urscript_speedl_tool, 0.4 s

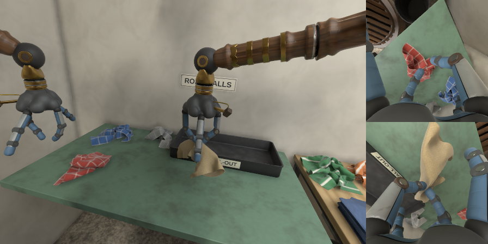R 75 308 605, -1 100 0, -99 -1 11, 0, tips 0 -14 175, 115 0 177, 0 4 171, -115 0 177. L -488 327 617, 0 100 0, -100 0 8, 29, tips 0 25 179, 146 0 157, 0 -24 179, -146 0 157. Base. Camera 485, 2 36 93, 100 -6 0

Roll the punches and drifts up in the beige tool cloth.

speedl(in_tool([-0.033, -0.056, -0.002, 0.01, -0.02, 0.43]), a=5) # right
rq_move(255) # right
set_thumb([0.000, 0.000, 0.000]) # right
set_index([0.000, 0.000, 0.000]) # right
set_middle([0.000, 0.000, 0.000]) # right
set_ring([0.000, 0.000, 0.000]) # right
speedl(in_tool([0.000, 0.000, 0.000, 0.00, 0.00, 0.00]), a=5) # left
rq_move(217) # left
set_thumb([0.000, 0.000, 0.000]) # left
set_index([0.000, 0.000, 0.000]) # left
set_middle([0.000, 0.000, 0.000]) # left
set_ring([0.000, 0.000, 0.000]) # left
set_base([0.000, 0.000, 0.000])
